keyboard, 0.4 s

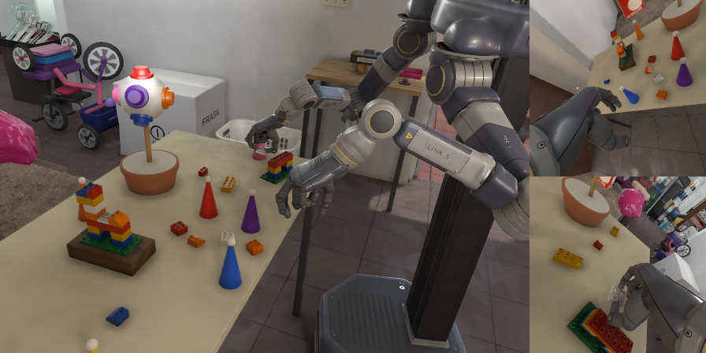R 22 593 1217, -1 100 0, -92 -1 40, 16, tips 17 25 107, 18 67 108, 6 45 63, -10 42 56, -22 42 51. L 107 470 708, 0 100 0, 100 0 7, 56, tips 15 -11 124, 24 -82 125, 7 -82 126, -10 -40 66, -22 -39 60. Base. Camera 1422, 3 49 87, 100 -5 0

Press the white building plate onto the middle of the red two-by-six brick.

R> d48 r13 s1 e12 x15
